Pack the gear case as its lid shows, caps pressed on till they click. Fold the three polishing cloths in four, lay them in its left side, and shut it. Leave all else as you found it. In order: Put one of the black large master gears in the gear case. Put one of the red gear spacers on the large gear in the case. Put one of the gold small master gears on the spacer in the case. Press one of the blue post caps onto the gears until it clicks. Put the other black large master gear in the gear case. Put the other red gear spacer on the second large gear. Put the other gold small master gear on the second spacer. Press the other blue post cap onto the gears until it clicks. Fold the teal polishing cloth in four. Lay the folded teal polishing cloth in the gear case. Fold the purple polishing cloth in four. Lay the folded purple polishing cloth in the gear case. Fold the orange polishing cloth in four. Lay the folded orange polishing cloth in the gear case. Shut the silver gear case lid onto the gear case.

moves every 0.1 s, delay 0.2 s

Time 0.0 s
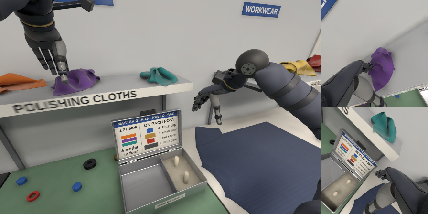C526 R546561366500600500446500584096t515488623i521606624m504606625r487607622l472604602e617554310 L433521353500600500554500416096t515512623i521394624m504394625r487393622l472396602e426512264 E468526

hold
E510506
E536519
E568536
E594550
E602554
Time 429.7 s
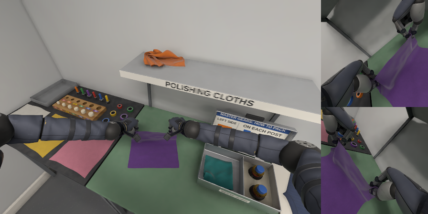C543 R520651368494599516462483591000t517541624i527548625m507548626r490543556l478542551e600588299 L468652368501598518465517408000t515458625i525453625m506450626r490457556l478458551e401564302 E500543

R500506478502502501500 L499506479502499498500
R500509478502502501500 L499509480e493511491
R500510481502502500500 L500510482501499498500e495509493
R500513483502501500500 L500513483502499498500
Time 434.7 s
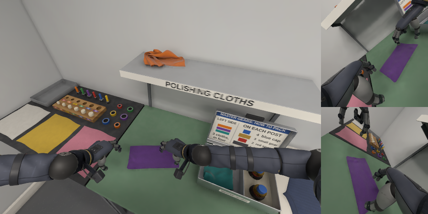C543 R514655335489599513427483567070t515504625i524589625m507590625r490540566l478539559e611586293 L450640324505599512461513409071t515496624i524410625m506410625r490460566l479461559e372557267 E500543

R489499506499484498500 L489491497498501500500e494493485
R488499506498484498500 L491494498
R488499507498485498500 L495497499499500501500
R488500507498485498500
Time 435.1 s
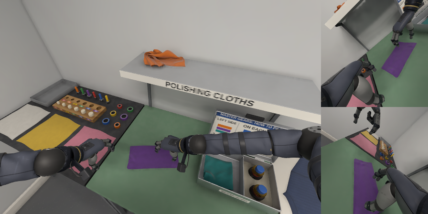C543 R510655337489599509414486550070t515504625i524589625m507590625r490540566l478539559e604574303 L445635322504599509459510410071t515496624i524410625m506410625r490460566l479461559e369555258 E500543

R488500508499486498500
R490498510500489498500e440452519
R492498508499490498500e457473509
R493500504498490498500e475492504
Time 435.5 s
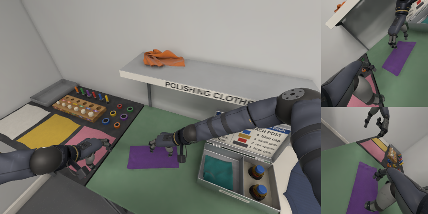C543 R503655340491600504404490526070t515504625i524589625m507590625r490540566l478539559e584552316 L443634322503600508458509410071t515496624i524410625m506410625r490460566l479461559e369554257 E500543

R493500504499491499500e486500502
R493500505499492499500e487503502
R493501505499493499500e489502501
R494501503499494498500e488501501
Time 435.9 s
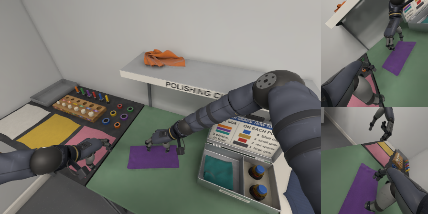C543 R501654343493600502401493513070t515504625i524589625m507590625r490540566l478539559e571546318 L443634322503600508458509409071t515496624i524410625m506410625r490460566l479461559e369554257 E500543

R495500503500495499500e490501501
R496500502500496500500e493503501
R498499502500498500500e498501500
hold
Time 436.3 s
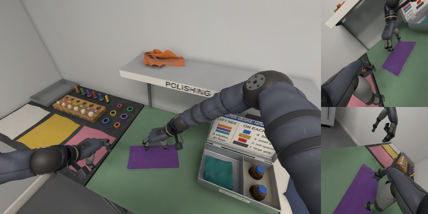C543 R498654344495600500400495503070t515504625i524589625m507590625r490540566l478539559e566546319 L443634322503600508458509409071t515496624i524410625m506410625r490460566l479461559e369554257 E500543

hold
hold
R497506500500499500500
R494512501e497515501
